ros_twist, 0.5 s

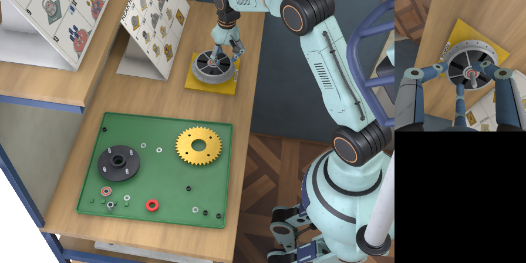R 391 -378 100, 1 -1 -100, 100 0 1, 54, tips 0 -35 146, 30 17 147, -30 17 146. Base. Camera 290 795 1255, 9 -59 -81, -98 -17 1

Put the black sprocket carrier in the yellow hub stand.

twist: {linear: {x: 0.102, y: 0.174, z: 0.082}, angular: {x: 0.00, y: 0.01, z: 0.02}}
gripper: {position: 0.058}
thumb: {thumb_x: 0.000, thumb_y: 0.000, thumb_z: 0.000}
index: {index_x: 0.000, index_y: 0.000, index_z: 0.000}
middle: {middle_x: 0.000, middle_y: 0.000, middle_z: 0.000}
cmd_vel: {linear: {x: 0.000, y: 0.000}, angular: {z: 0.000}}
